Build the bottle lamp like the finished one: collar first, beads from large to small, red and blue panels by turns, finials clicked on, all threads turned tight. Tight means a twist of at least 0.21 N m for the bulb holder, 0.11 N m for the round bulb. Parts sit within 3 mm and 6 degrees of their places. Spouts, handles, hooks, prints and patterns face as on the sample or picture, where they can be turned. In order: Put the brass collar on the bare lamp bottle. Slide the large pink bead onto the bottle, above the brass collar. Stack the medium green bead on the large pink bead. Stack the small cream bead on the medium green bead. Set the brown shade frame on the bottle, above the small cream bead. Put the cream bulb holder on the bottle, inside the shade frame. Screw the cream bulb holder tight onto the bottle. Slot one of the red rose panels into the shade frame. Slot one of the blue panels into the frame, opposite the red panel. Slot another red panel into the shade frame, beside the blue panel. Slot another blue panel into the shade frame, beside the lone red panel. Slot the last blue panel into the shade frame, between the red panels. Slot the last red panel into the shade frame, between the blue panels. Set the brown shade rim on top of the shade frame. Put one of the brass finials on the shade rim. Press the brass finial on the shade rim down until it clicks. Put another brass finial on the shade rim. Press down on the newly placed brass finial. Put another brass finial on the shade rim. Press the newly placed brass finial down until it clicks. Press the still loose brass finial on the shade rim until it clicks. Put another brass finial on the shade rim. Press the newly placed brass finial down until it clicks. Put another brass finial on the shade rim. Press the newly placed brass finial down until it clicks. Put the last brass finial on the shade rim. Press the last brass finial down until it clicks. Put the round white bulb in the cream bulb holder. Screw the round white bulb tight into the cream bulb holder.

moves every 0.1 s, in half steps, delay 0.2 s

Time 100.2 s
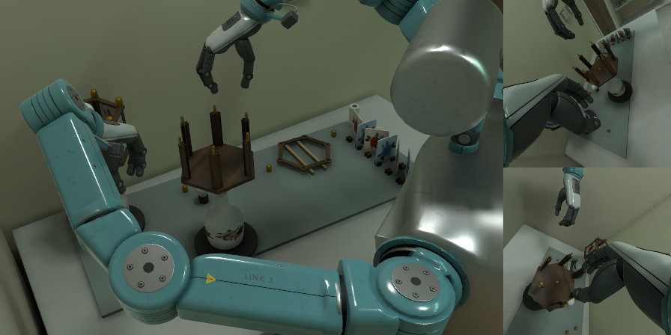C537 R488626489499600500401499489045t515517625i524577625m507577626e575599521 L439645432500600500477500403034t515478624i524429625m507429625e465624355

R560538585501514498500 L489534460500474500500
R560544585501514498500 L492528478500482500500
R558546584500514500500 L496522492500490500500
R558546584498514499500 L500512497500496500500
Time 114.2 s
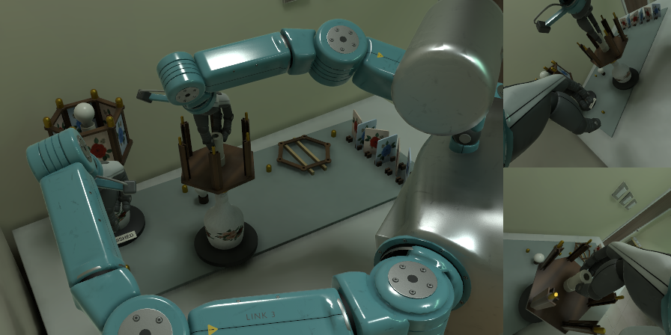C537 R475654480500600501544499590023t514527624i524566626m506565626e533607476 L436653424500600500498500400034t515478624i524429625m507429625e466629341

R500502500500448500500t500497500i500502500m500502500e520498560
R500500500500422500500t500495500i500505500m500507500e537476572 Le499496502
R502498501500400500500t501496500i500505500m500507499
R504496501498390499500i500503500
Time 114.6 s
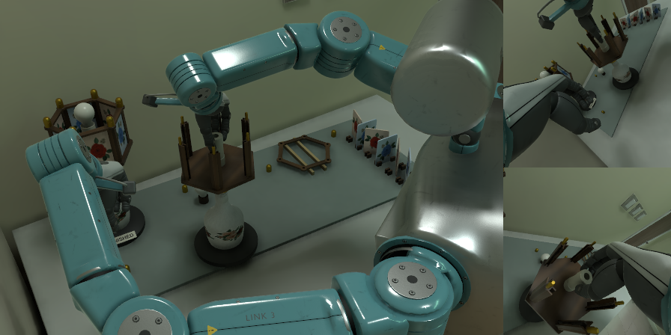C537 R475654479500600502518498598028t514525624i524569626m506568626e538605486 L436653424500600500498500400034t515478624i524429625m507429625e466629341

R504502501498390499500m500501500
R500502503498390499500i500499500m500499500
R502502501498388499500e567520585
R503500503498388499500
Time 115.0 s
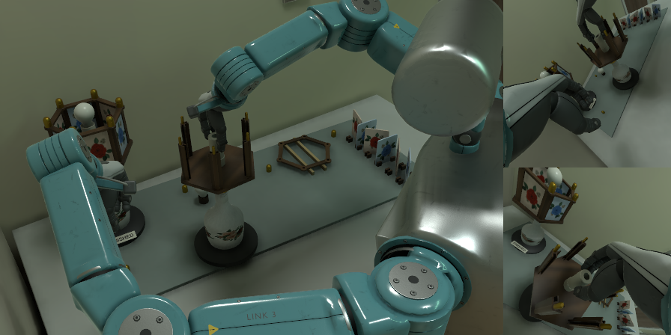C537 R475654480499600502443498582036t515522624i524573626m506573625e551603505 L436653424500600500498500400034t515478624i524429625m507429625e466629341

R503500503498390499500e558536565
R500500503497394500500
R497500503497396500500
R497500503498400499500
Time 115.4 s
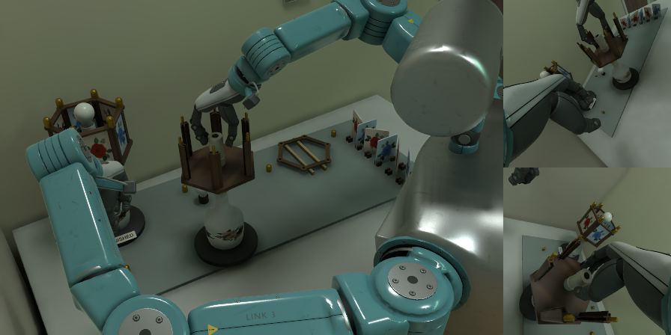C537 R476654480499600501401499515035t515522624i524572626m506572625e562610518 L436653424500600500498500400034t515478624i524429625m507429625e466629341

R496500502500402500500
R496502502500400500500e460558486
R497502503500394500500
R499502502500400500500
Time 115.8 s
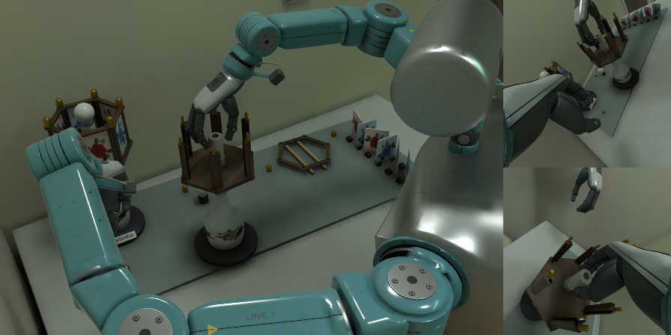C537 R475653481499600500416499446035t515522624i524572626m506572625e559621519 L436653424500600500498500400034t515478624i524429625m507429625e466629341

R498500499499416502500
R498500499500444500500
R500500500502474501500
hold
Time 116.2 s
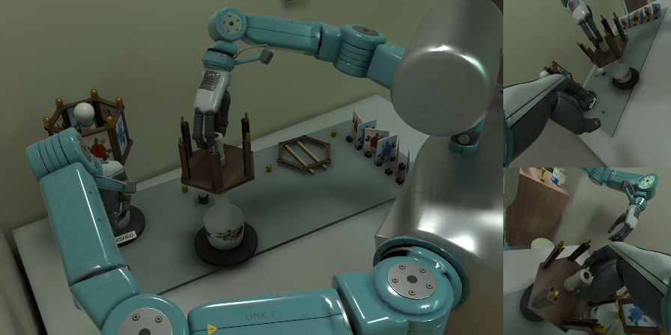C537 R475654481500600498469498405035t515522624i524572626m506572625e547625509 L436653424500600500498500400034t515478624i524429625m507429625e466629341

hold
hold
R498502499501502498500t500503500i500496500m500497500
Rt500505500i500494500m500495500
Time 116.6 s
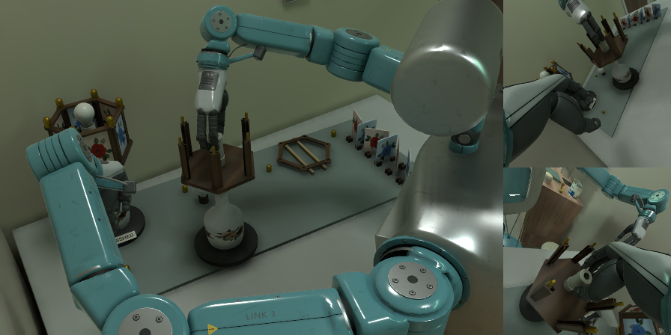C537 R475654481499600499472498404035t515522624i524572626m506572625e546625509 L436653424500600500498500400034t515478624i524429625m507429625e466629341

R500500500500504500500t500505500i500494500m500495500
Rt500504500m500495500
R500500503500506500500t500504500i500499499m500495500
R500500503500510500500t500504500m500495500
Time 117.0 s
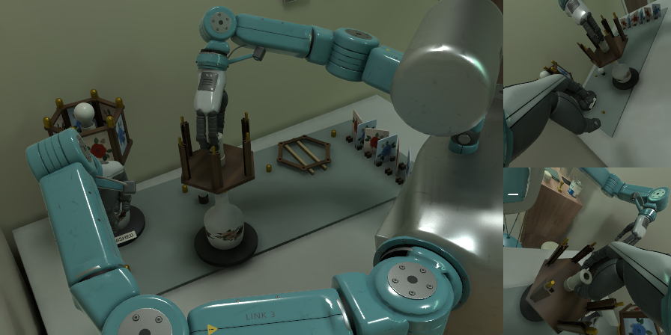C537 R475654480500600499470499405026t515526624i524567626m506567625e547625509 L436653424500600500498500400034t515478624i524429625m507429625e466629341

R502500501500528500500t500499500i499497500m500499500
R502500501500552500500t501505498i499494499m500497498e546496542
R502502501500578500500t501511497i499492498m500494497
R503500503500596500500t502516496i499491498m500492497
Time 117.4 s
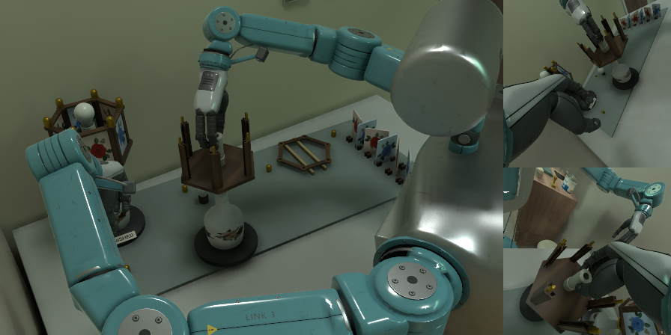C537 R475654480500600499457499410024t515527625i524567626m506566626e551625514 L436653423500600500498500400034t515478624i524429625m507429625e466629341

R503500500500602500500
R503500500499604502500t502514496e539450516
R503500497499602502500i498490497
R503500497500602500500
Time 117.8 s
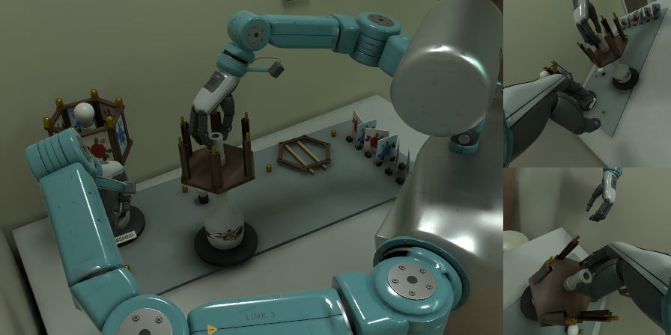C537 R476654481500600500406500466021t515530624i525566626m506565625e562618521 L436653424500600500498500400034t515478624i524429625m507429625e466629341

R501500498502604501500i498491497
R500500497502608501500
R500500497502610501500e445458435
R500500497500612500500
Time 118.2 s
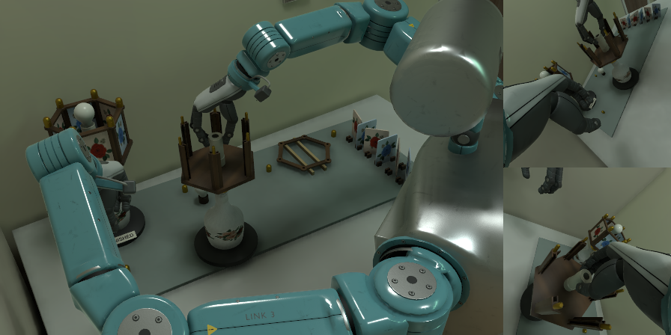C537 R476654480499600500408499539020t514530624i524566625m506565625e558609515 L436653424500600500498500400034t515478624i524429625m507429625e466629341

R498500499500612500500
R497500497503612500500e431496408
R497500497503612500500e440488397
R497500497502612501500
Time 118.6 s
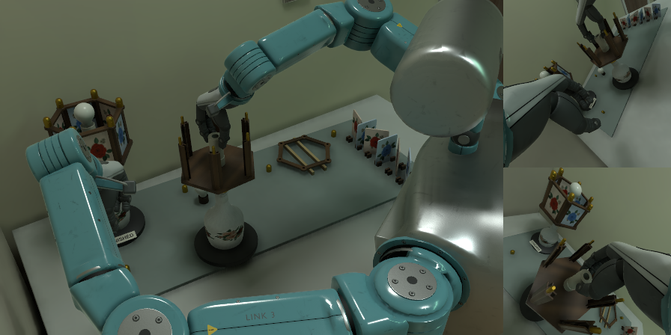C537 R476654480500600501455499589021t514529624i524565625m506564625e544604498 L436653424500600500498500400034t515478624i524429625m507429625e466629341

R497500497502600501500t504515496i499492498
R497502500500580500500e463518418
R497500500500554500500e479504434
hold
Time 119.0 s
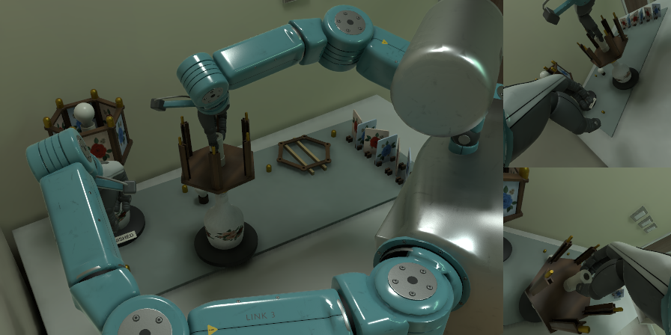C537 R475654480501600502534498594021t514529624i524565625m506564625e534607479 L436653424500600500498500400034t515478624i524429625m507429625e466629341

R497500500499506502500
hold
hold
R497500500500498500500t503511497i499494498m500495498
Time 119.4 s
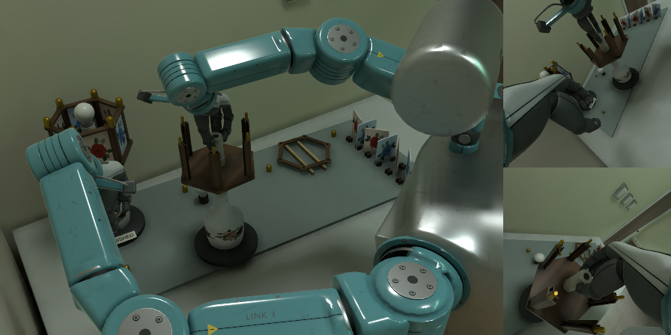C537 R475654479501600502545498589021t514529624i524565625m506564625e533607475 L436653424500600500498500400034t515478624i524429625m507429625e466629341

R497500500500496500500t501504499i500498499m500498499
R497500500500494500500t500499500i500501500m500501500
R499500502500490500500t500499500i500501500m500501500
R500500500498470499500t500498500i500502500m500502500e512496536
R500500500498446499500t500498500i500502500m500502500e521500563
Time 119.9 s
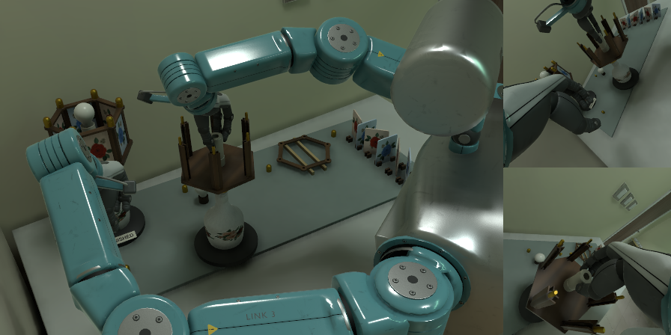C537 R475654479501600502543498590023t514528624i524567625m506566625e534606476 L436653424500600500498500400034t515478624i524429625m507429625e466629341

R499500502499420502500t500495500i500505500m500506500e538478577
R500500503499400502500m500506500
R504498501498392499500t501497500i499502500
R504502501498390499500m500501500
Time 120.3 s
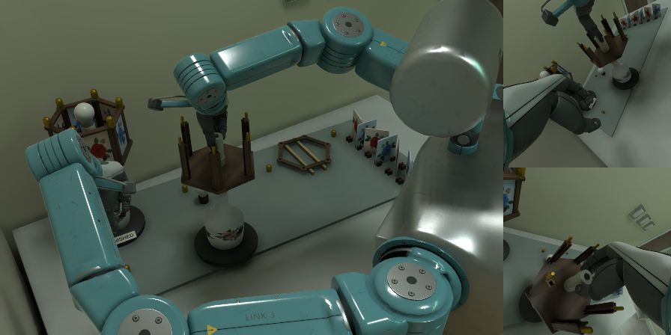C537 R475654480500600502489498599033t514523624i524572625m506571626e541602491 L436653424500600500498500400034t515478624i524429625m507429625e466629341

R502502501498390499500t501499500m500499500
R503502500498390499500e567516583
R502500501498390499500
R502500501497390500500
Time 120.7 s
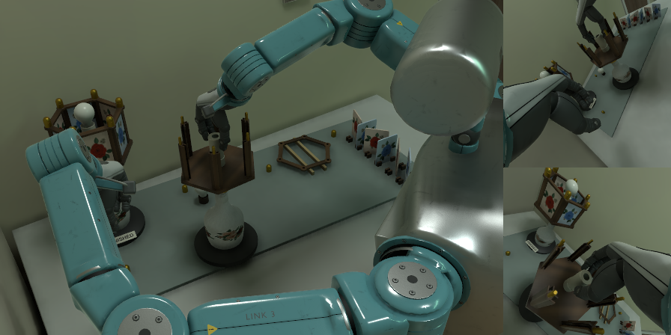C537 R476654480500600501427499569034t515522624i524572625m506572626e554603509 L436653424500600500498500400034t515478624i524429625m507429625e466629341

R500502503497392500500
R499502504500396500500
R497500503500400500500
R496500502498402499500
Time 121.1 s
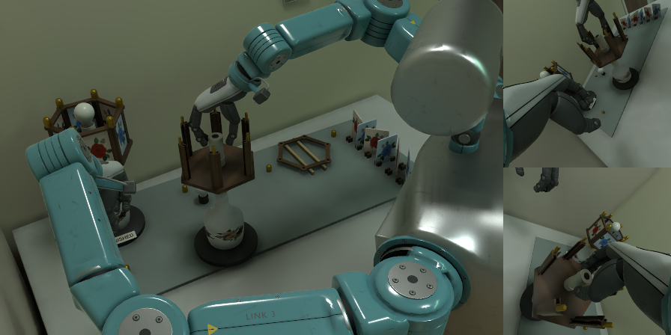C537 R476654480499600500401499488035t515522624i523572625m506572626e563613520 L436653424500600500498500400034t515478624i524429625m507429625e466629341

R497502503498400499500
R499502502500394500500
R497500500499400502500
R498500499499418502500
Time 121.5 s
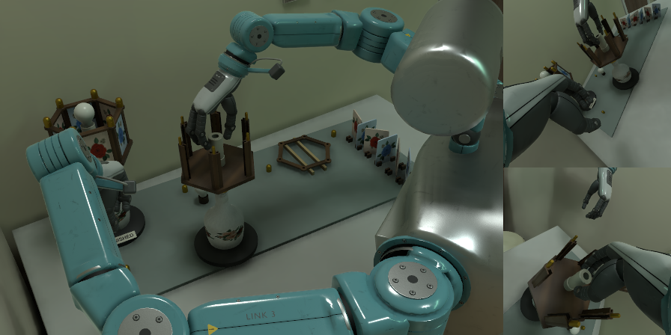C537 R476654481500600499427499432035t515522624i523572625m506572626e556623518 L436653424500600500498500400034t515478624i524429625m507429625e466629341

R498502499502446501500
R500500500502474501500
hold
hold
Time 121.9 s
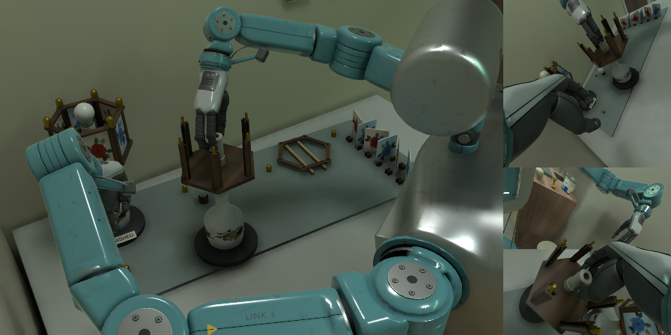C537 R475654480500600498470498405035t515522624i523572625m506572626e547625509 L436653424500600500498500400034t515478624i524429625m507429625e466629341

hold
R499500502501502498500t500502500i500497500m500497500
R499500502501504498500t500504500i500495500m500495500
Ri500495500m500495500
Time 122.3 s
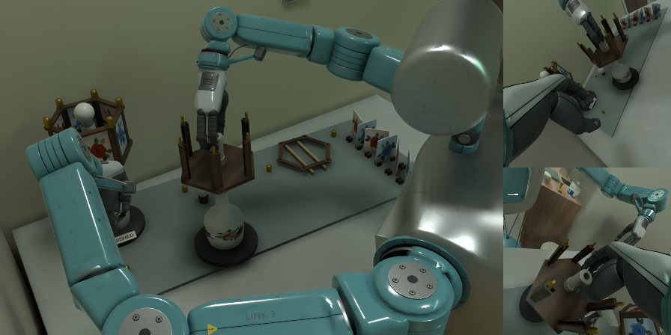C537 R475654481500600498470499404032t515523624i523570625m506570626e547624509 L436653424500600500498500400034t515478624i524429625m507429625e466629341

R500500500502504501500t500504500i500495500m500494500
R500500500500506500500t500503501i500500499m500494500
R502502501500510500500t500503500m500499499
R502502501500528500500t500504500i500501500
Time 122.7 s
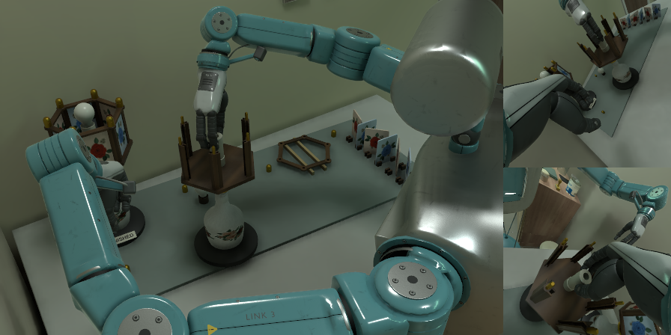C537 R475654480500600499468499405024t515527624i524567626m506565626e547624510 L436653423500600500498500400034t515478624i524429625m507429625e466629341

R502502501500552500500t500504499i500497500m500496499
R502500501500578500500t501508498i500494499m500492498
R503500500500594500500t502514496i499491498m500489497e563474546
R504500498499602502500
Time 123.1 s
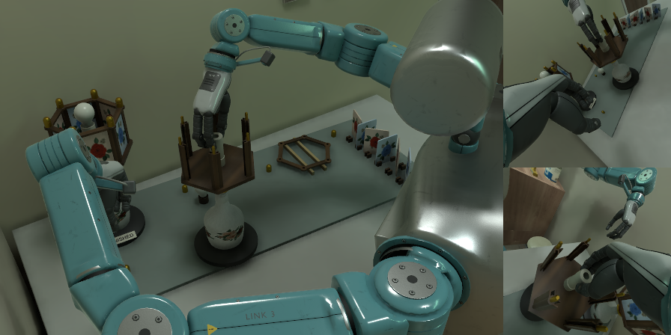C537 R475654481500600500430500428021t514529624i524567625m507565626e555624517 L436653424500600500498500400034t515478624i524429625m507429625e466629341

R504500498499602502500t502514495
R504500498500602500500t503514496
R503500497500602500500m499490496
R501500496502604501500
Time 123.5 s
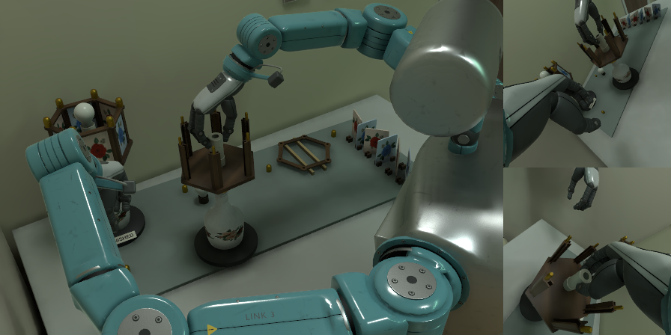C537 R476654481499600500400499493020t515530624i524566625m507564626e563615520 L436653424500600500498500400034t515478624i524429625m507429625e466629341

R501500496502608501500e456454449
R499500494500610500500
R498500496501612498500e432468419
R498500496501612498500
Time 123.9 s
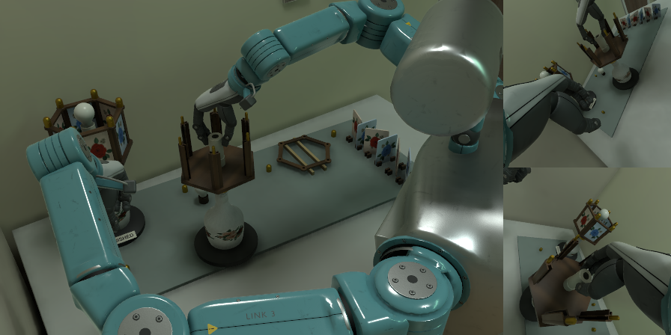C537 R476654480499600500424499565020t515529624i524566625m506564625e555607511 L437653424500600500498500400034t515478624i524429625m507429625e466629341

R497500495503612500500
R495500496503612500500e437496400
R495500496503614500500
R497500497503602500500m500492497e447520403
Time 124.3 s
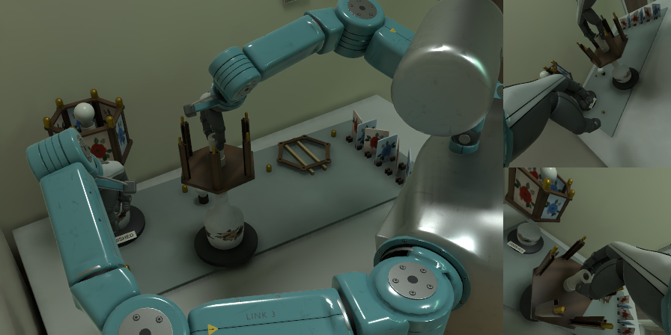C537 R476654480500600501484499599020t514529624i524565625m506563625e541605493 L437653424500600500498500400034t515478624i524429625m507429625e466629341

R496500499501582498500e465512410
R496498499500554500500e477498427
R496498499502526501500
Rt505515496
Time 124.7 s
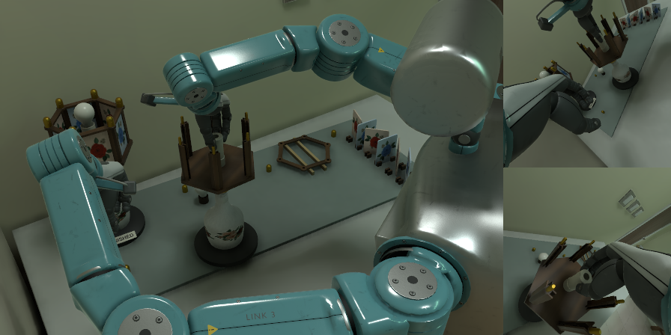C537 R475654480501600501545498589020t514529624i524565625m506564626e533607476 L437653423500600500498500400034t515478624i524429625m507429625e466629341

hold
hold
R497500500500498500500t504512497i499495499m500493498
Rt501504499i500498499m500498499
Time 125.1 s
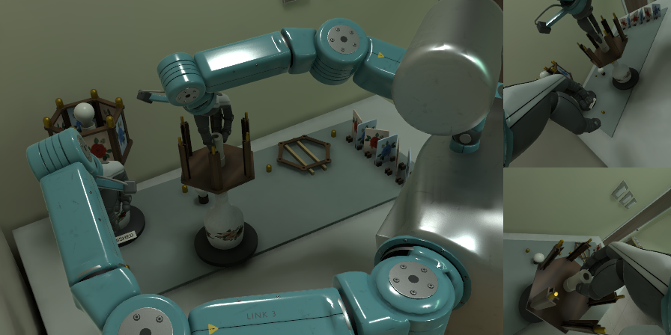C537 R475654480501600502546498589020t514529624i524566625m506564626e533607474 L437653424500600500498500400034t515478624i524429625m507429625e466629341

R497500500500496500500t500499500i500501500m500501500
R497500500498490499500t500499500i500501500m500501500e504500511
R498500499498470499500t500498500i500502500m500502500e512498536
R500500500498446499500t500498500i500502500m500502500e518498561
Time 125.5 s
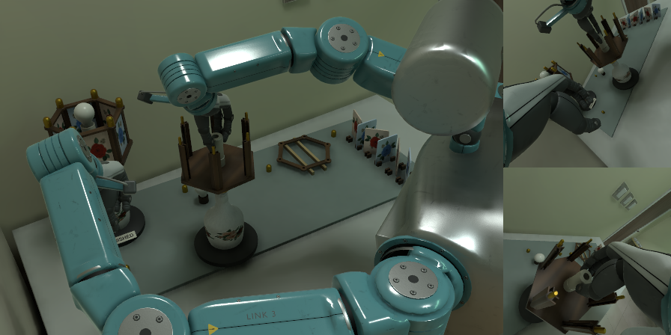C537 R475654480501600502543498590024t514527624i524567625m506565626e534606476 L436653423500600500498500400034t515478624i524429625m507429625e466629341

R500498500500420500500t500495500i500506500m500507500e538476574
R502498501499402502500t501495500i500505500m500507499e552460578
R503500500498392499500t501497500i500502500
R503500500498390499500t501499500m500501500
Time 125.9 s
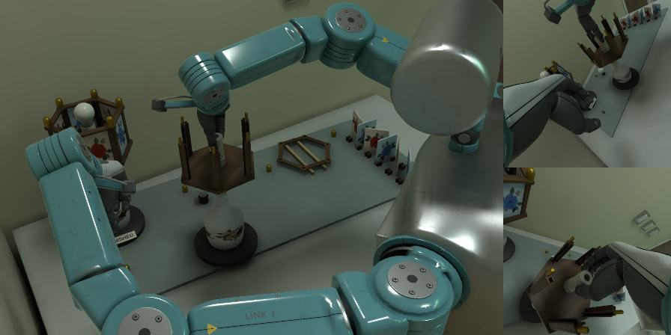C537 R475654480500600502491498600034t514523624i524572625m506571626e541602490 L436653423500600500498500400034t515478624i524429625m507429625e466629341

R504500501498390499500m500499500
R504500501498390499500
R502502501500390500500
R500502503499390502500
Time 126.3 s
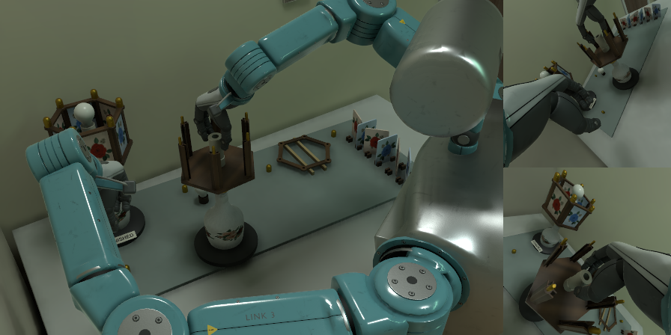C537 R476654480500600501422499562035t514522624i524572625m506572625e554603508 L436653424500600500498500400034t515478624i524429625m507429625e466629341

R500502503498394499500e545542552
R500500503498398499500
R497500500498400499500
R496502502498400499500
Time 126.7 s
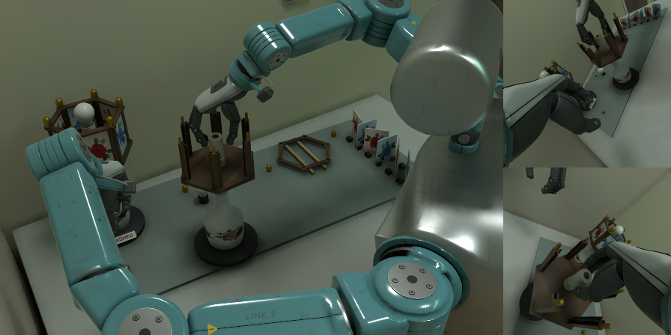C537 R476654480499600501400499490035t515522624i524572625m506572625e563611520 L436653424500600500498500400034t515478624i524429625m507429625e466628341

R496502505500396500500e460562488
R497502503500392500500
R497502500499402502500
R498500499499420502500
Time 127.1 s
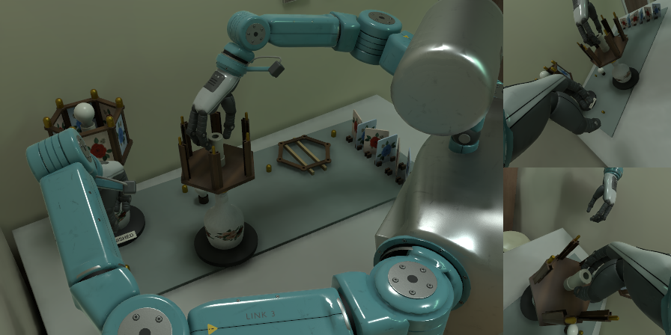C537 R475654481500600499433499425035t515522624i524572625m506572625e556623518 L436653424500600500498500400034t515478624i524429625m507429625e466629341

R501500498502448501500
hold
hold
hold
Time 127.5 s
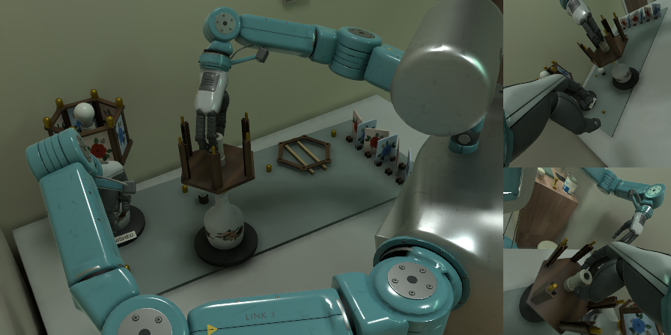C537 R475654481499600498468498405035t515522624i524572625m506572625e548625510 L436653424500600500498500400034t515478624i524429625m507429625e466629341

Rt501505500i500496500m500495500
R497500500500502500500
R499500502500504500500i500496500m500495500
R500500500t500504500i500496500m500495500
R500500500500504500500i500501500m500495500
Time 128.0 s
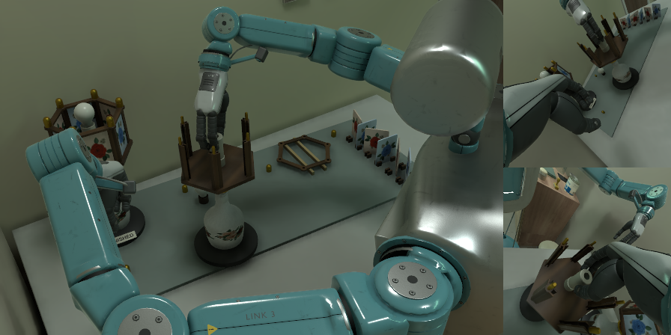C537 R475654481499600499467499406027t515526624i524569625m506568625e548625510 L436653424500600500498500400034t515478624i524429625m507429625e466629341

R500500500500510500500t500504500i500501500m500501500
R502502501500530500500t500502499i500498499m500498499
R502502501500552500500t501508498i499494499m500495498e541494538
R503500500500576500500t502513496i499491498m500491497
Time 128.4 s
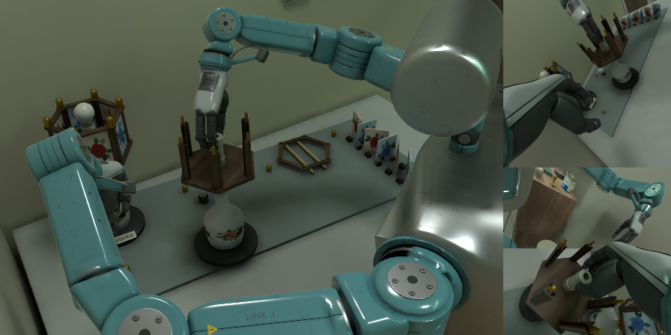C537 R475654481499600499461499408024t515528624i524569625m506567626e550625513 L436653424500600500498500400034t515478624i524429625m507429625e466629341

R503500500500596500500t502514496
R503500500500602500500
R504500498500602500500e532452511
R503500497499602502500
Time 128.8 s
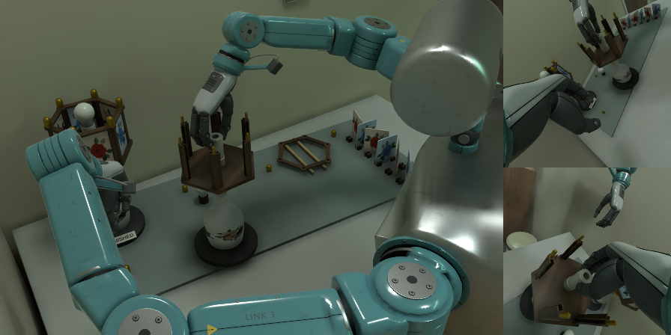C537 R475654481499600500417499445021t515530624i524567625m507565625e561620520 L436653424500600500498500400034t515478624i524429625m507429625e466629341

R503500497499602502500
R501500496500604500500e470448460
R500500497501608498500
R500500497503612500500
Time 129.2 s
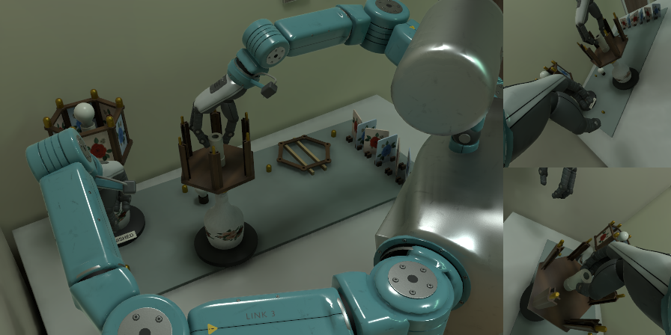C537 R476654480499600500401499515021t514530624i524567625m507565625e560610517 L436653424500600500498500400034t515478624i524429625m507429625e466629341

R498500496503614500500e435468419
R497500497503612500500
R497500497503612500500t504514496
R497500497503612500500e437500400
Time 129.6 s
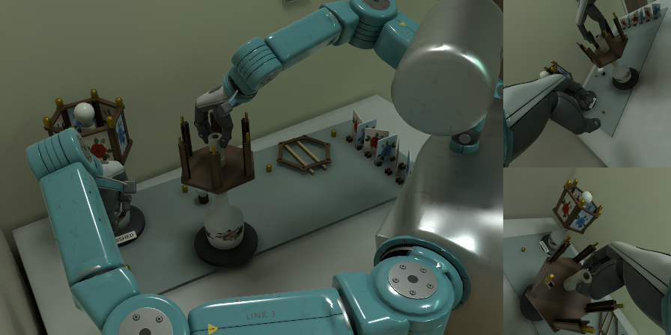C537 R476654480500600500441499581021t514530624i524566625m507565625e547604502 L437653424500600500498500400034t515478624i524429625m507429625e466629341

R496500499503614500500
R496500499503602500500e451520401
R497500500501582498500e465514410
R497498500500554500500e479504431
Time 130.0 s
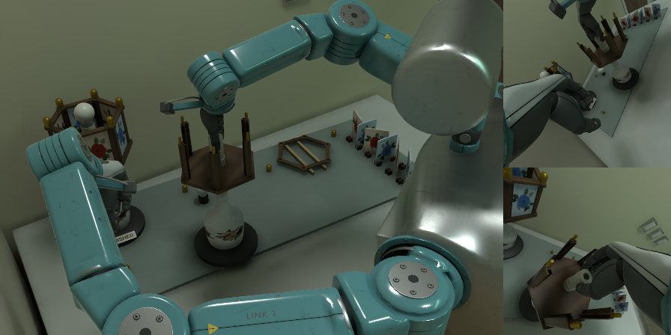C537 R476654480501600501518499598021t514529624i524566625m507565625e536606482 L437653423500600500498500400034t515478624i524429625m507429625e466629341

R497498500502526501500
hold
hold
hold
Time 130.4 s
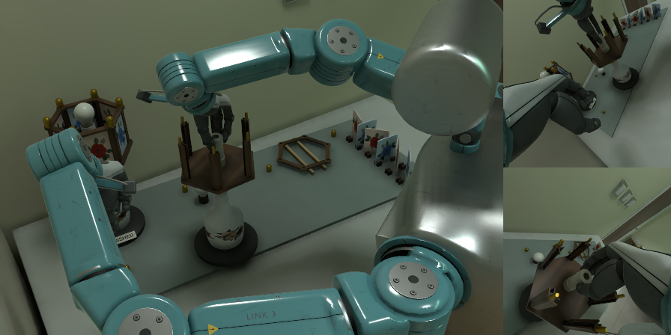C537 R475654479501600502548498588021t514529624i524566625m507565625e533607473 L437653423500600500498500400034t515478624i524429625m507429625e466629341

Rt504511497i499495499m499494498
R497500500500498500500t501504499i500498499m500498499
R497500500500494500500t500499500i500501500m500501500
R499500502500490500500t500499500i500501500
R500500500500472500500t500498500i500502500m500502500e509496536
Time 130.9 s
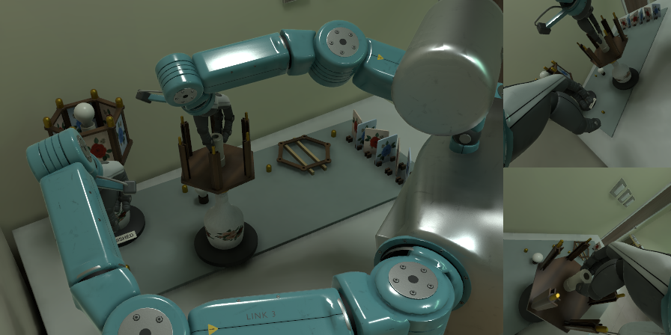C537 R475654479501600502547498588022t514529624i524567625m506565625e533607474 L437653424500600500498500400034t515478624i524429625m507429625e466629341

R500500500498448499500t500498500i500502500m500503500e519500565
R500498500497420500500t500495500i500504500m500506500
R502498501499402502500t501496500i500504500m500506500
R504498501500392500500t501497500i500502500m500503500
